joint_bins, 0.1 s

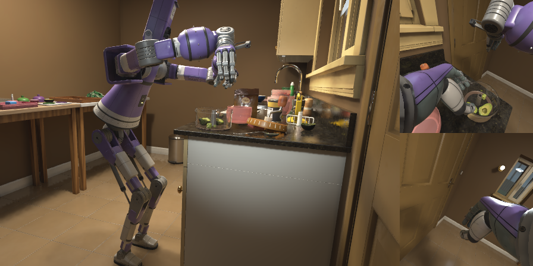R joints 125 44 -83 70 32 -105 95, 645 -447 1116, 20 -30 -93, 11 -94 33, 14, tips 15 33 124, 21 61 125, 4 63 125, -12 64 122. L joints 111 18 -66 90 80 -61 54, 530 -142 1091, -28 -53 -80, -88 48 -1, 43, tips 15 -18 124, 23 -76 125, 6 -76 125, -10 -40 66. Torso joints 401. Base. Camera 839 -1285 1099, -32 93 -19, 94 34 4

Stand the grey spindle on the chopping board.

128 128 128 128 128 128 128 48 128 128 128 128 128 128 128 128 128 128 128 128 125 114 128 107 136 128 104 117 128 128 128 128 128 128 128 128 128 128 128 128 128 128 128 128
